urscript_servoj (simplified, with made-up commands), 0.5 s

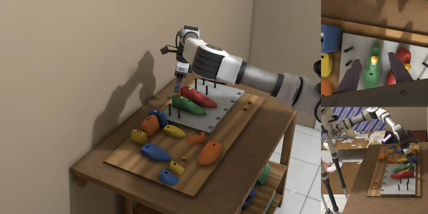R joints -18 107 104 84 84 77 -84, 821 -208 125, 19 7 -98, 32 -95 0, 52. Torso joints 631. Base. Camera 200 1065 928, 41 -74 -54, -89 -46 -4
servoj([-0.3123, 1.8591, 1.8177, 1.4632, 1.4620, 1.3409, -1.4577])
rq_move(135)
set_torso([0.631])
set_base([0.000, 0.000, 0.0000])

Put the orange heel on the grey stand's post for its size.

servoj([-0.4354, 1.8960, 1.9019, 1.4545, 1.4544, 1.3938, -1.9670])
set_base([0.000, 0.000, -0.0001])
